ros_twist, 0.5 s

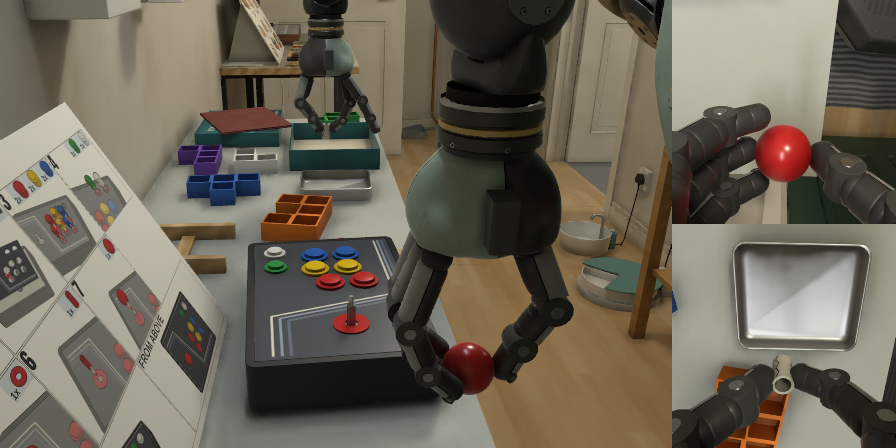R 525 -473 133, 0 1 -100, -99 -12 0, 6, tips 0 -14 144, 23 81 144, 0 10 146, -23 81 144. L 409 262 154, 0 1 -100, -100 -2 0, 29, tips 0 24 145, 23 -17 146, 0 -23 147, -23 -16 146. Base. Camera 491 629 404, 2 -92 -38, -100 -1 -1

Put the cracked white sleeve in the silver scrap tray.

right_twist: {linear: {x: 0.004, y: -0.039, z: -0.043}, angular: {x: 0.00, y: -0.01, z: 0.29}}
right_gripper: {position: 0.000}
right_thumb: {thumb_x: 0.000, thumb_y: 0.000, thumb_z: 0.000}
right_index: {index_x: 0.000, index_y: 0.000, index_z: 0.000}
right_middle: {middle_x: 0.000, middle_y: 0.000, middle_z: 0.000}
right_ring: {ring_x: 0.000, ring_y: 0.000, ring_z: 0.000}
left_twist: {linear: {x: 0.000, y: -0.001, z: 0.000}, angular: {x: 0.00, y: 0.00, z: 0.00}}
left_gripper: {position: 0.014}
left_thumb: {thumb_x: 0.000, thumb_y: 0.000, thumb_z: 0.000}
left_index: {index_x: 0.000, index_y: 0.000, index_z: 0.000}
left_middle: {middle_x: 0.000, middle_y: 0.000, middle_z: 0.000}
left_ring: {ring_x: 0.000, ring_y: 0.000, ring_z: 0.000}
cmd_vel: {linear: {x: 0.000, y: 0.000}, angular: {z: 0.000}}
